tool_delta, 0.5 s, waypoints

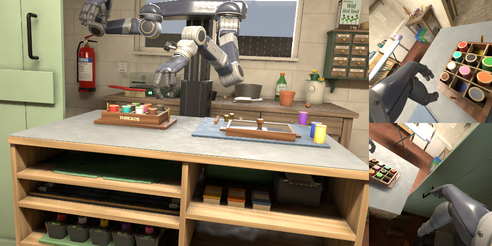R -401 -165 1413, 0 100 0, -36 0 -93, 96, tips 15 -12 123, 21 106 124, 4 106 125, -13 107 122, -28 104 102. L -60 99 1035, 0 100 0, 67 0 74, 40, tips 15 -19 124, 24 -74 126, 7 -74 125, -10 -40 66, -21 -39 59. Base. Camera 1115, 1 18 98, 100 -5 0

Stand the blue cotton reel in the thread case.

R500500500500500500500t500500500 L332599506500499437499t500500500i500500500m500500500r500500500l500500500 B500500500
